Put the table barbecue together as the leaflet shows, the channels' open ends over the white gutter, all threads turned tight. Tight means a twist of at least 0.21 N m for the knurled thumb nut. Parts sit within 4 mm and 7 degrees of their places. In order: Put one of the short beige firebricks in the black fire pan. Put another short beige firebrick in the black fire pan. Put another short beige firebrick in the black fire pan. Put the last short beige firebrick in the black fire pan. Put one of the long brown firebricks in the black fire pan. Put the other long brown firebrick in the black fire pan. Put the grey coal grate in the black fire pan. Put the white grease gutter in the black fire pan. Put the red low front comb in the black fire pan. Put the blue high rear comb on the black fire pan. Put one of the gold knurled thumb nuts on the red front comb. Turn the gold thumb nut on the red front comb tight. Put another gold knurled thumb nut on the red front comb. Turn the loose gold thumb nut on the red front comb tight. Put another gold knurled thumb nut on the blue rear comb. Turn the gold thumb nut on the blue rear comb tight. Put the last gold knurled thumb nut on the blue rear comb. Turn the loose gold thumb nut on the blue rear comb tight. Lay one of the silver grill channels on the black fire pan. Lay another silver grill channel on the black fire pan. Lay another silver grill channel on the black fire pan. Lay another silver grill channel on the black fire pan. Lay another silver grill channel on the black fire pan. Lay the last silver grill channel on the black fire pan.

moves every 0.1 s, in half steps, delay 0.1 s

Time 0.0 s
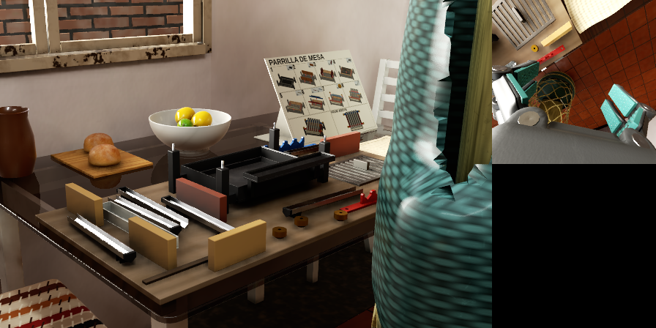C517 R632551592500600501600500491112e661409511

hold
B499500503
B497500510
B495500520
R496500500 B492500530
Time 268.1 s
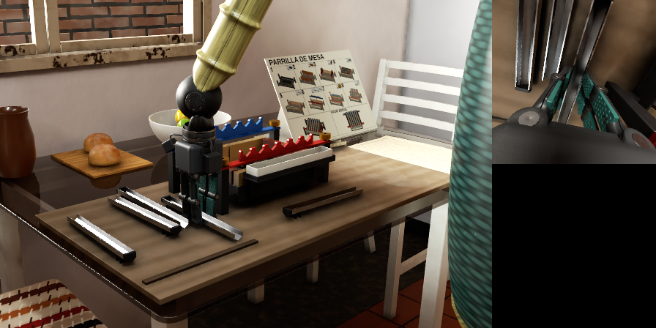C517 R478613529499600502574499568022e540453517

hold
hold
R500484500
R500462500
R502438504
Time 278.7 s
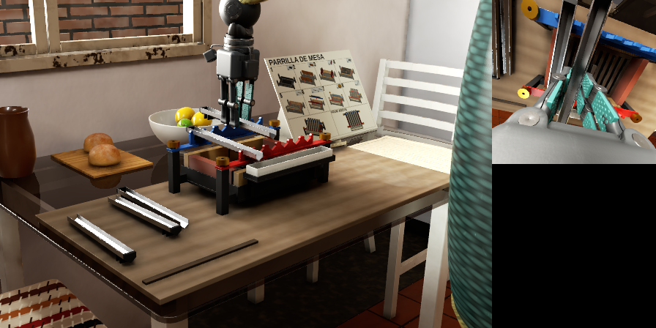C517 R495575574497600504574499567022e578435536

R500502498
R500508498
R500520498498500500500
R500530498
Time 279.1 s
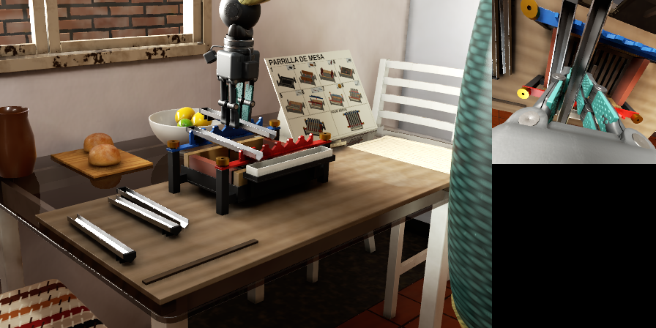C517 R495576574497600504574499568022e577436537

R500534500
R500532500
R500524498
R500516498
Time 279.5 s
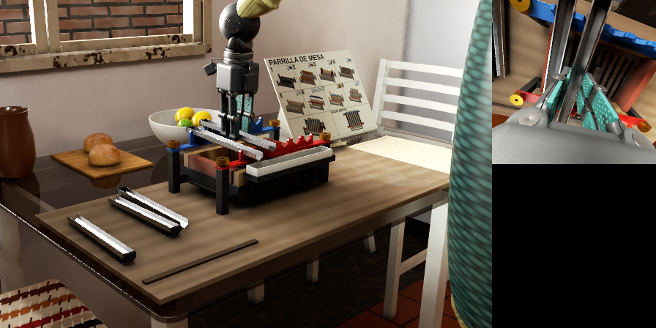C517 R495583574497600503574500568022e575439538

R500506500
hold
hold
R500502500500500500510
R500502500500500500504
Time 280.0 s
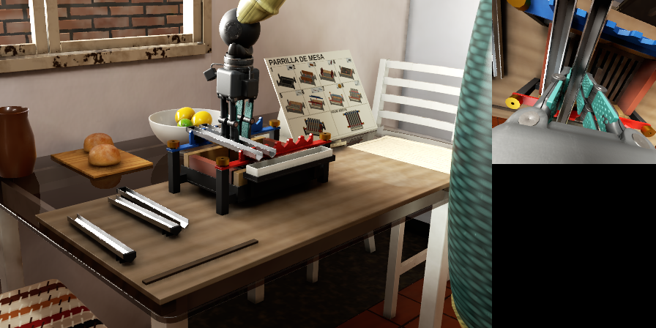C517 R495585574497600504573500568022e574440538

R500494500
R500480498
R500466498e520484497
R500454498
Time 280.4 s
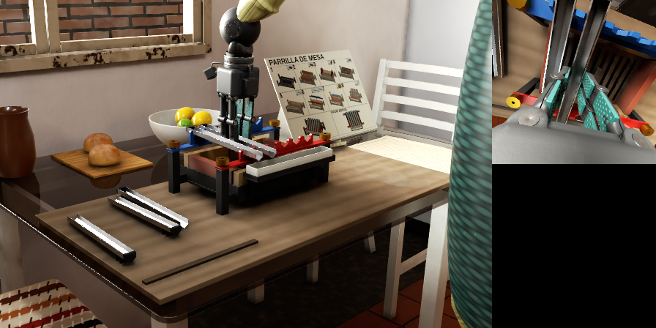C517 R495582574497600504573500568026e576438538

R511462517500492500500
R528482543500478500500
R545498568500466500500
R552504583498458500500
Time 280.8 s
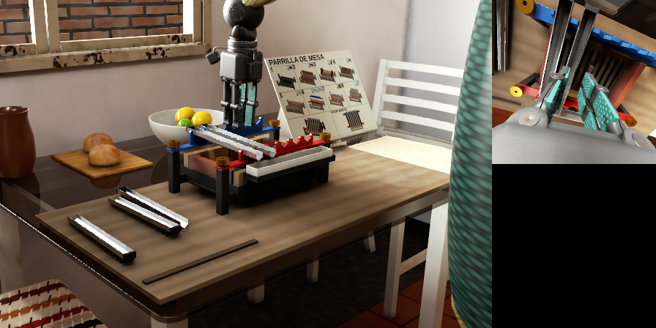C517 R498576578497600504568499573026e582437540

R556502585500456498500
R556502585500456498500e575538562
R556500583500454498500e577542560
R556502585500454500500e574542554
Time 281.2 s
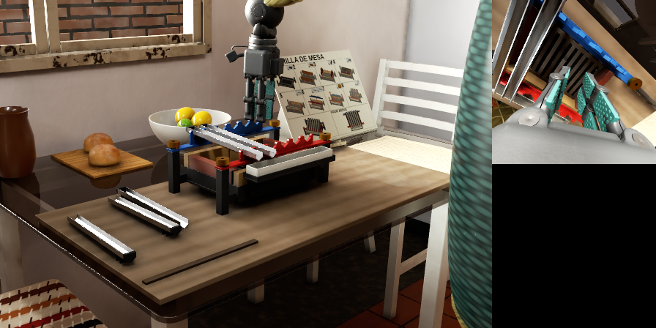C517 R511577599497600502537500593026e602447558

R556506585500456500500e566544547
R556508585502456500500e560546543
R554512583502456500500e554548541
R554518583502456498500e548552538
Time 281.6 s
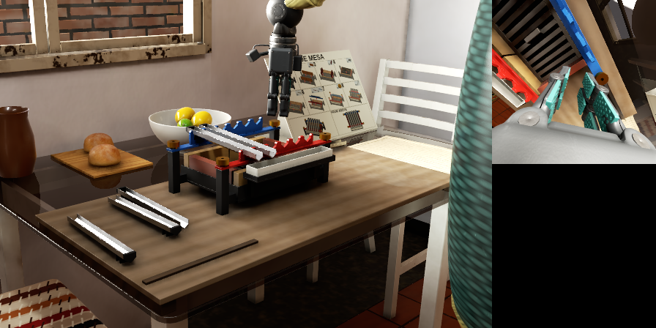C517 R524578618497600501504499600026e615457567

R552528581502458498500
R548540576500460500500
R547548572500462500500
R547556570502464500500
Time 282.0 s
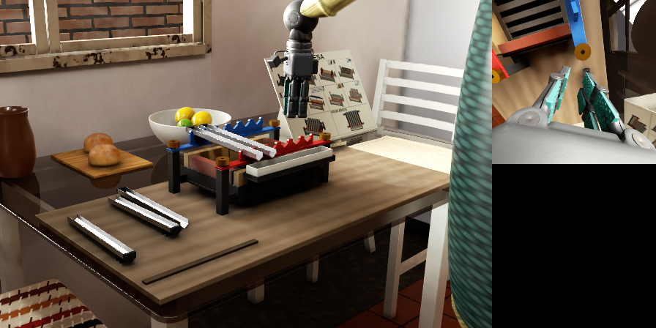C517 R534584633498600500476500597026e622467573

R545560568502464500500
R545562568502464500500
R541556562502466500500e513564523
R535548554502472500500e511558519
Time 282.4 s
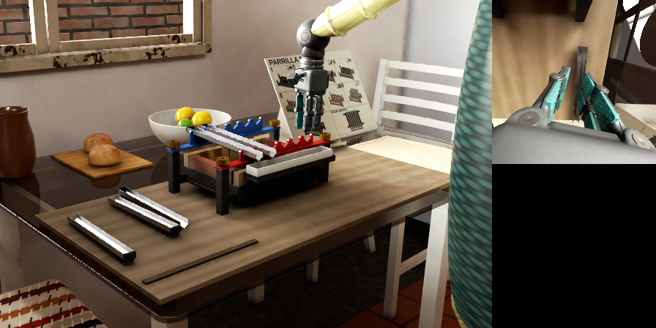C517 R545598650498600499447500585026e626484581

R526536541502478500500
R519524529504484500500
R509514516504490500500
R504504504
